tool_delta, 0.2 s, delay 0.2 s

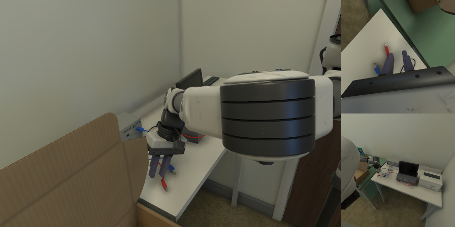R -58 457 503, -30 94 -18, -82 -35 -45, 24. Base. Camera 520, -2 46 89, 100 4 0

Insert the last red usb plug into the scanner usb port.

R512501506498493520500 B500500500
